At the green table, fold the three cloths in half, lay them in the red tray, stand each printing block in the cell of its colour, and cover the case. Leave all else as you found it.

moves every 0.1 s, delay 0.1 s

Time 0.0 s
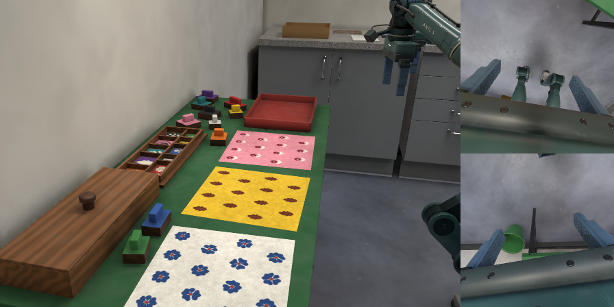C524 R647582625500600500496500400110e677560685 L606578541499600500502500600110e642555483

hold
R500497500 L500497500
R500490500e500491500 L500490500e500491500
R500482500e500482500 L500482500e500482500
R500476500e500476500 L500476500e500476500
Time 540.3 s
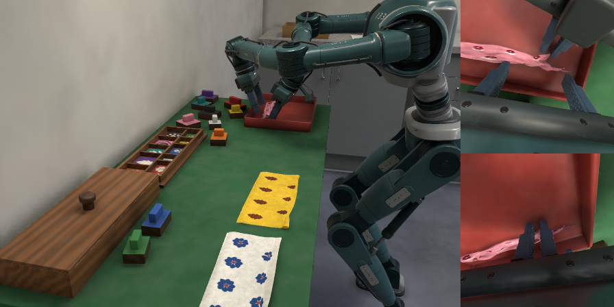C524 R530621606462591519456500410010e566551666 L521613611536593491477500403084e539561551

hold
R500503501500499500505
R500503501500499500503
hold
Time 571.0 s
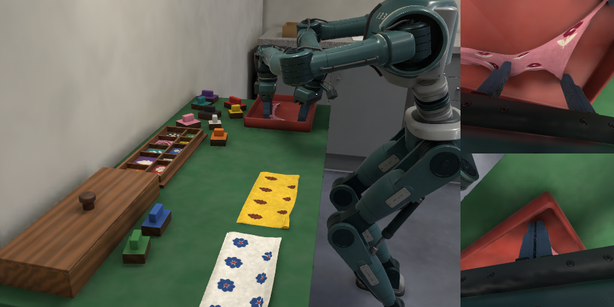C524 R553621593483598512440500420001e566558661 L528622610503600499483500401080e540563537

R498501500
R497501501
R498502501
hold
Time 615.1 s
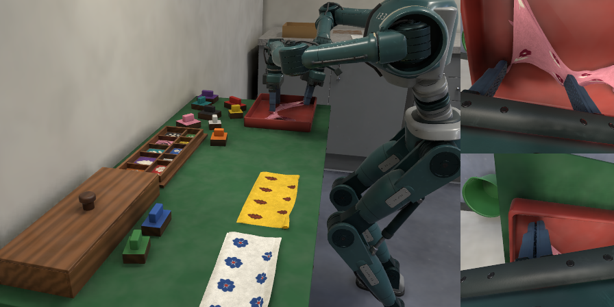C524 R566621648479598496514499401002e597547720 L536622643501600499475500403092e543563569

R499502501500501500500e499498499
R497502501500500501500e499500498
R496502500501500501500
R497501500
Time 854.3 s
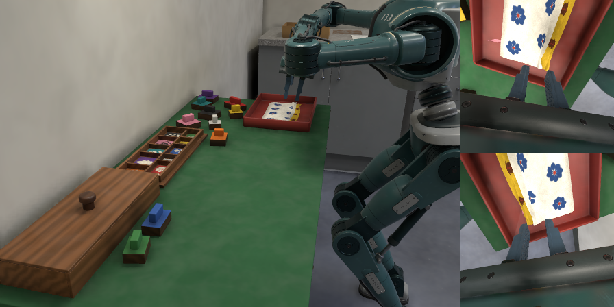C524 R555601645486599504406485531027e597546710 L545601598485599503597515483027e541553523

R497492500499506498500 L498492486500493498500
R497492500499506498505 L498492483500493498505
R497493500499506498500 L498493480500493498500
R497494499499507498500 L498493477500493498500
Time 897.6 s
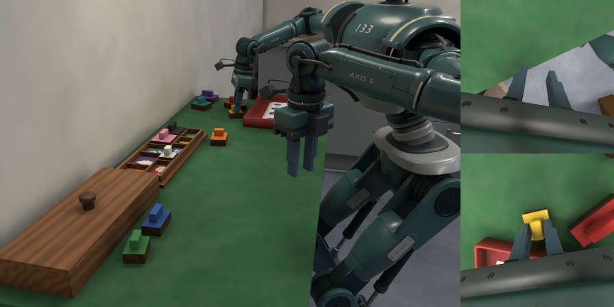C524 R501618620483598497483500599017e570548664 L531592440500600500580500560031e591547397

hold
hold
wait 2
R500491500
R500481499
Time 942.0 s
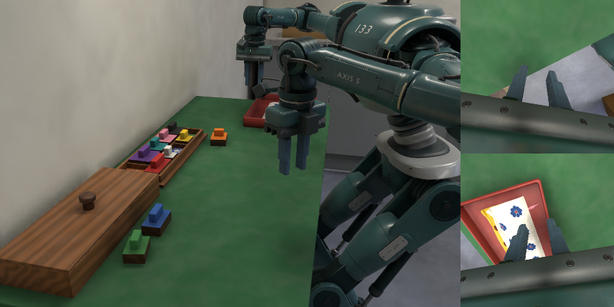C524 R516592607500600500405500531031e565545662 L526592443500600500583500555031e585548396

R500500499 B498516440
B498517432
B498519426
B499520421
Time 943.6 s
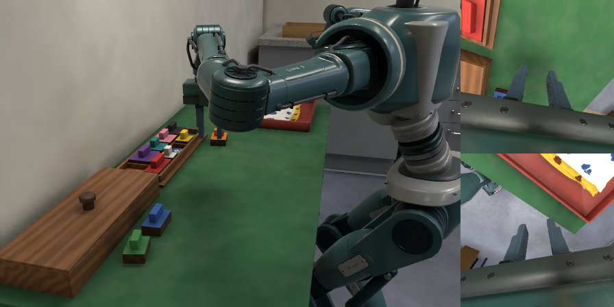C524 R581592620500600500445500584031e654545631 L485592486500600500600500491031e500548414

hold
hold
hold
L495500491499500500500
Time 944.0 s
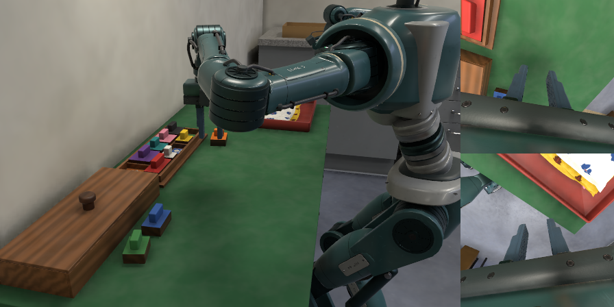C524 R580592620500600500445500583031e654545631 L485592486500600500600500491031e501548413

L489500480498499500500
L483501470498499500500
L480503464497499500500
L477504459497499501500
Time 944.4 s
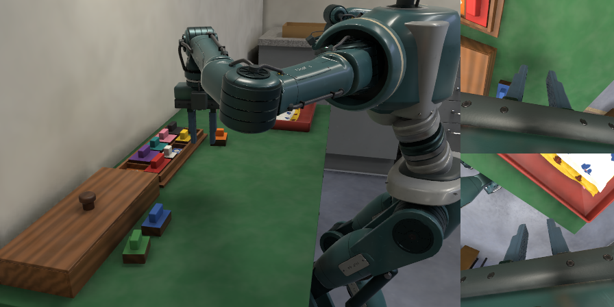C524 R581592620500600500445500584031e654545631 L480592477500600498600500492031e505547409

L476506456496498501500
L477507456496498500500
L478508458496498500500
L480508460496499501500
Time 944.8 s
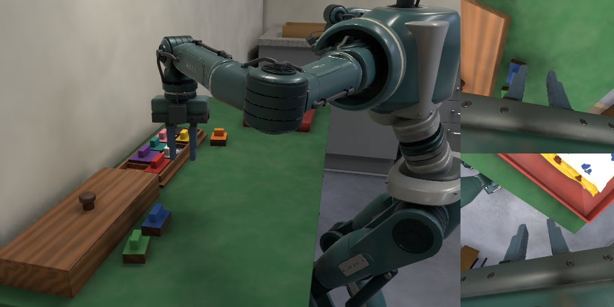C524 R581592620500600500445500584031e654545631 L471595459500600493600499495031e513545403

L482508463496499501500
L482510463497498501500
L481511461496498501500
L481513459496499500500
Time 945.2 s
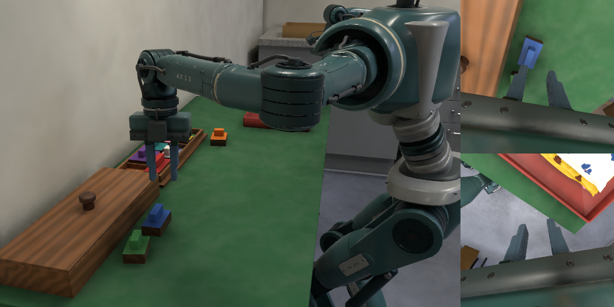C524 R581592620500600500445500584031e654545631 L463599442500599488600500497031e519543399

L481514459496499500500e504502497
L483516462497499501500
L485516468
L489516474
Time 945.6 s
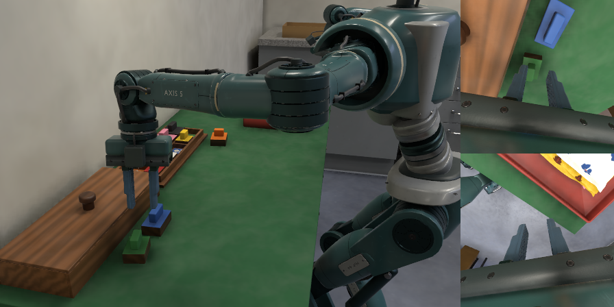C524 R581592620500600500445500584031e654545631 L456605426500599483600500498031e521543398

L491515480
L495509489
hold
hold
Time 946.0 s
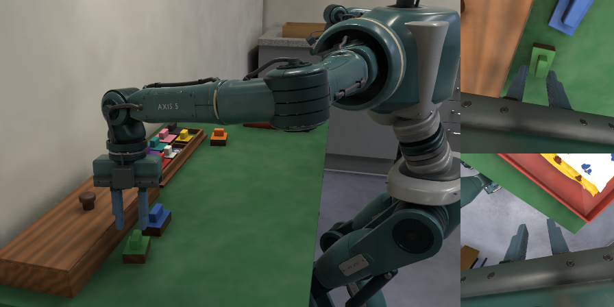C524 R581592620500600500445500584031e654545631 L453610419500599483600500498031e521543398

hold
hold
L502501499500499500500
L503503499
L504504498
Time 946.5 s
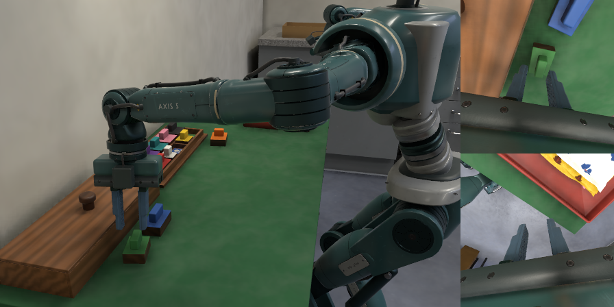C524 R581592620500600500445500584031e654545631 L453610419499598483600500498031e521543398

L504504498
hold
hold
hold
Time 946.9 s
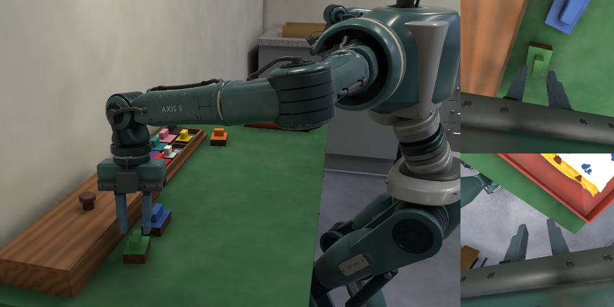C524 R581592620500600500445500584031e654545631 L455611418500598483600500499031e522542398

L500506500
L500512500
L500515500
L500514500
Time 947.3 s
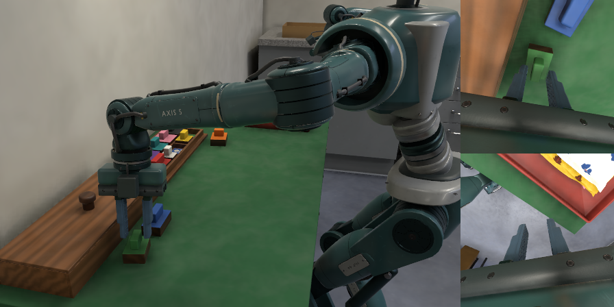C524 R581592620500600500445500584031e654545631 L454615418499598483600500499031e521542398

L500509499
L500503500
hold
hold
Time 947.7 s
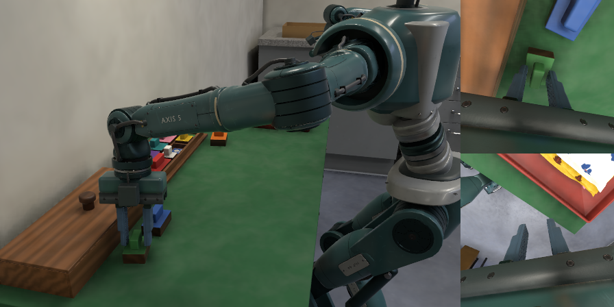C524 R581592620500600500445500584031e654545631 L455618418500598483600500499031e521542398

L500500500500500500469
hold
hold
hold
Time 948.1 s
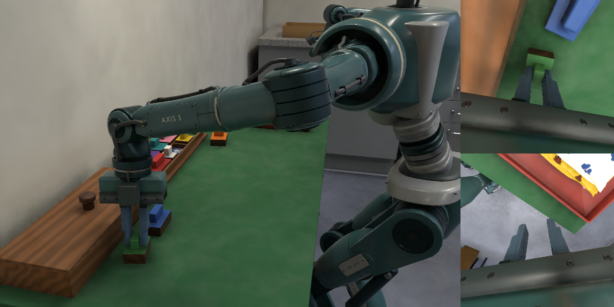C524 R581592620500600500445500584031e654545631 L455618418499598483600500499016e521542398

hold
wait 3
L500491500
L500482500
L500475502
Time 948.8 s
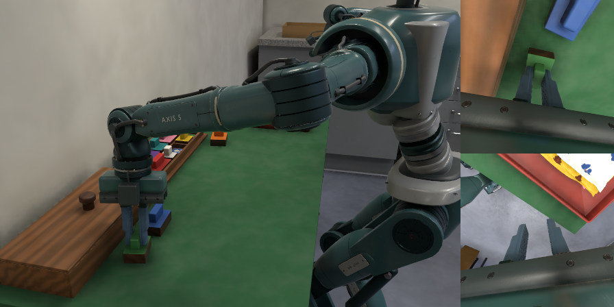C524 R580592620500600500445500584031e654545631 L455617418500598483600500499015e521542398

L500474504500501500500
L500473509
L501474516500502500500
L502479528500503500500
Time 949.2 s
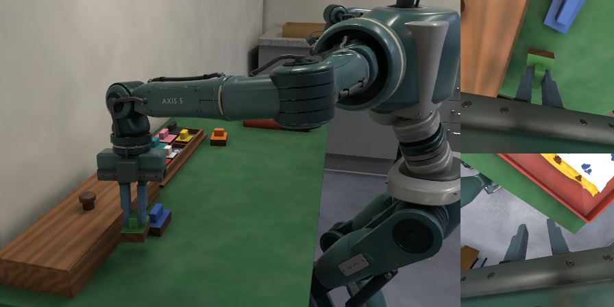C524 R581592620500600500445500584031e654545631 L455607419499598483600501498015e522542397

L504486538500503500500
L504493544500503500500
L504497547
L505500550500502499500
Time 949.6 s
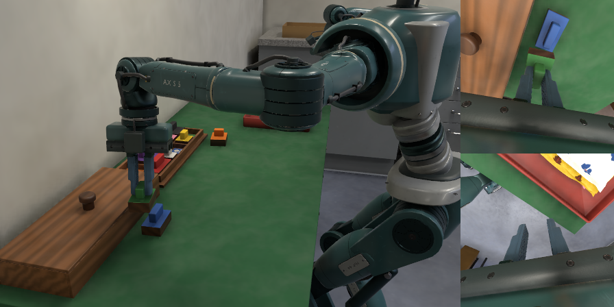C524 R581592620500600500445500584031e654545631 L456599434498598483600501494015e518543400

L505501550500502499500
L505500550500502500500
L505500550500502500500
L504500549500502500500
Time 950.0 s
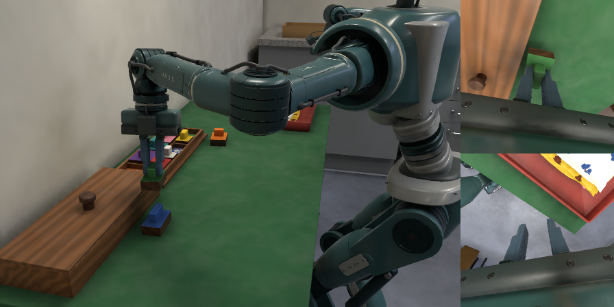C524 R581592620500600500445500584031e654545631 L457599455498598482600500491015e507547408

L504500547500502500500e474507528
L504500544501502500500e477503528
L504499543501502500500e479506529
L504500542e480506530
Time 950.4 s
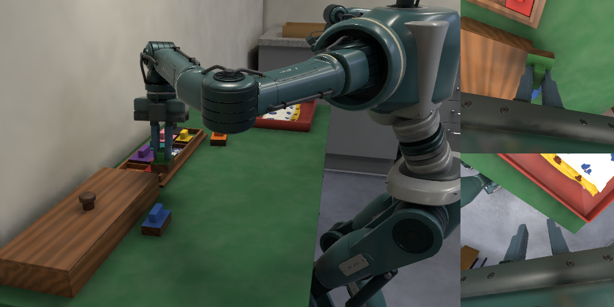C524 R581592620500600500445500584031e654545631 L459599475497598483599501488015e496551419

L504500542500501500500e481505532
L504500542500502500500e482505535
L504500543
L504501544500502500500
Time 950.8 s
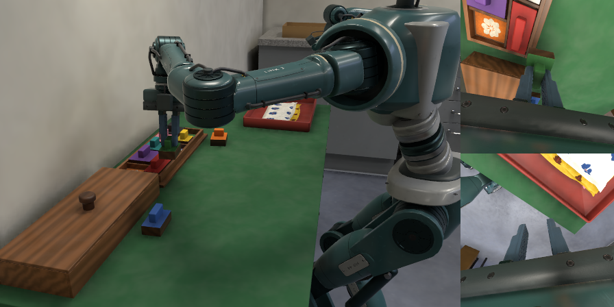C524 R581592620500600500445500584031e654545631 L460599493497598483599500486015e488553433

L504500546e487500539
L504500548500502500500e488494543
L504499550e491495544
L504500551501502500500e493492547
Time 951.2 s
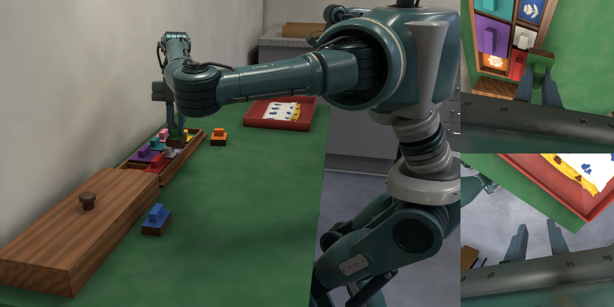C524 R581592620500600500445500584031e654545631 L462599513497598482599500484015e482553450

L505500552501502501500e496490547
L505500551500502501500e500493547
Re500500500 L504499550500502500500
L504500546501502500500
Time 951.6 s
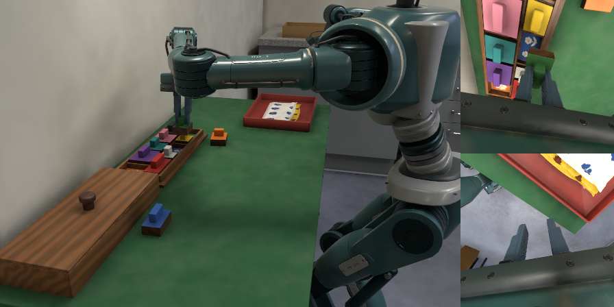C524 R581592620500600500445500584031e654544631 L464599534496598483598500481015e480550470

L504501543501502500500
L504502541501502501500
L503506536500502501500e511496538
Re500500500 L502511526500502500500e510500527
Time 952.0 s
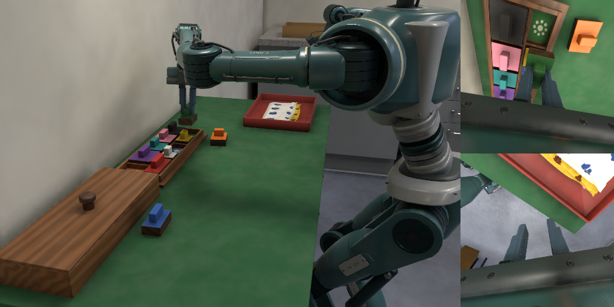C524 R581592620500600500445500584031e654545631 L465599553496599483598500479015e483551489

L501514516
L501519508
L500523503
L500515501
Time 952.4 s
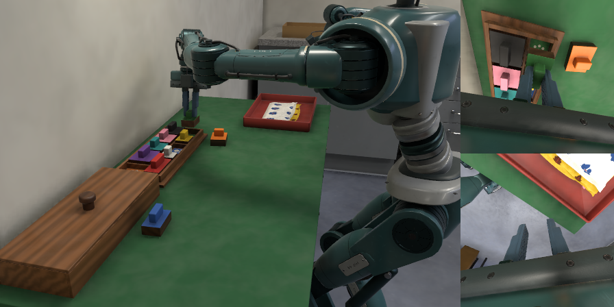C524 R580592620500600500445500584031e654545631 L466605561496598483597500477015e486552498

hold
hold
hold
L499501500
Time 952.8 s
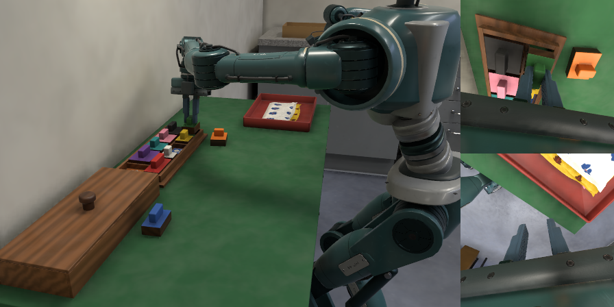C524 R581592620500600500445500584031e654545631 L466609561496598483597500477015e487554498

L499503500500501500500
L500505500
L500506500
L500506500
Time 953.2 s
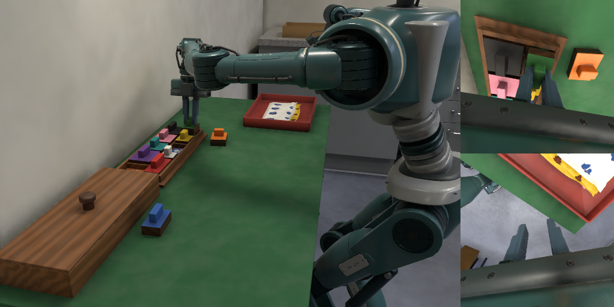C524 R581592620500600500445500584031e654545631 L466611561496599483597500476015e487555498

L500506500
L500506500
L500506500
L500506500
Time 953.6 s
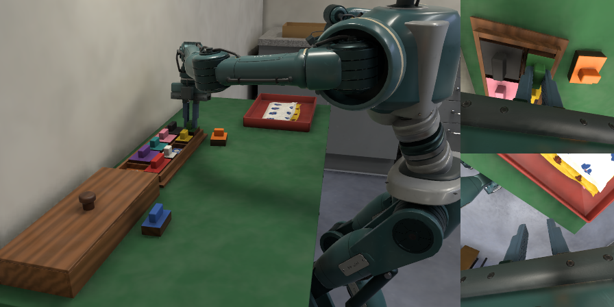C524 R581592620500600500445500584031e654545631 L466613561496598483597500476015e487556498

L500504500
L500502500
hold
hold
hold
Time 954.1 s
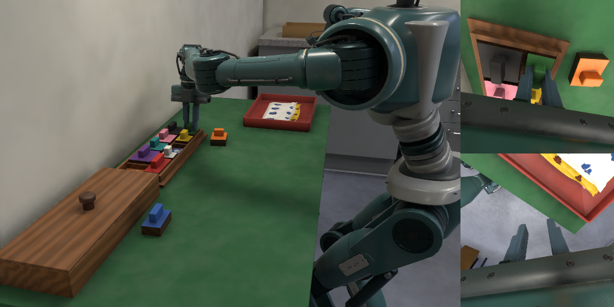C524 R581592620500600500445500584031e654545631 L466615561496598483597500476015e487557498

L500500500500500500516
hold
hold
hold
hold
